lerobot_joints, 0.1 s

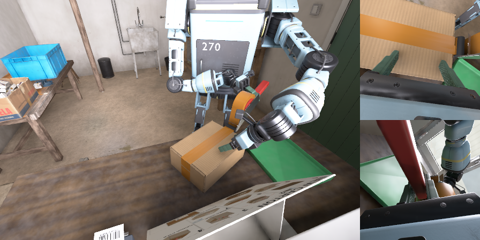R joints 33 2 -91 112 -48 -61 -4, 265 203 199, 74 67 -12, 32 -19 93, 22. L joints 83 24 -90 54 121 -78 -99, 516 116 120, -32 -54 -78, -86 51 0, 93. Torso joints 503. Base. Camera 1029 84 586, -76 -26 -59, -31 95 -2
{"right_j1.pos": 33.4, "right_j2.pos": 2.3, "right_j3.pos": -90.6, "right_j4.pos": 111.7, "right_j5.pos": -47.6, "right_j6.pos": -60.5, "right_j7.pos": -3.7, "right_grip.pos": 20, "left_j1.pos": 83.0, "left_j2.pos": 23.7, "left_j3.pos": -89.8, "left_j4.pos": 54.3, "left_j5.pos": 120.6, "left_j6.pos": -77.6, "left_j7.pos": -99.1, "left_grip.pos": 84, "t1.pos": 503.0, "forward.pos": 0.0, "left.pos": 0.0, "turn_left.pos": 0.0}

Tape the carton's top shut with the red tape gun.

{"right_j1.pos": 34.4, "right_j2.pos": 2.8, "right_j3.pos": -91.5, "right_j4.pos": 110.6, "right_j5.pos": -49.0, "right_j6.pos": -60.3, "right_j7.pos": -2.7, "right_grip.pos": 0, "left_j1.pos": 82.6, "left_j2.pos": 23.5, "left_j3.pos": -90.3, "left_j4.pos": 54.0, "left_j5.pos": 119.8, "left_j6.pos": -76.7, "left_j7.pos": -99.1, "left_grip.pos": 84, "t1.pos": 502.3, "forward.pos": 0.0, "left.pos": -0.1, "turn_left.pos": 0.0}
